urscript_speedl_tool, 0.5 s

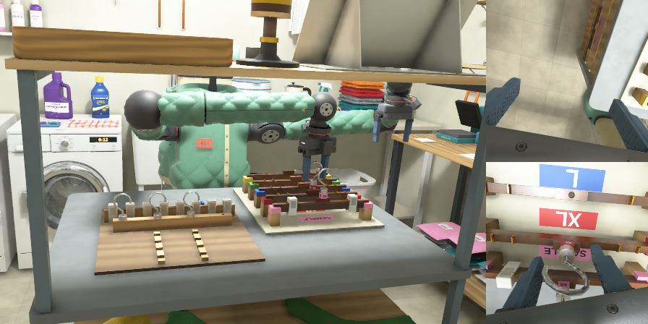R 235 370 1250, 0 100 0, 84 0 55, 57. L 541 292 1504, 0 100 0, -97 0 -26, 110. Base. Camera 500, 1 26 97, 100 -5 0

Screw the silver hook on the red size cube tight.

speedl(in_tool([-0.001, 0.000, 0.000, 0.02, 0.00, -1.26]), a=5) # right
rq_move(123) # right
speedl(in_tool([0.000, 0.000, 0.000, 0.00, 0.00, 0.00]), a=5) # left
rq_move(0) # left
set_base([0.000, 0.000, 0.000])
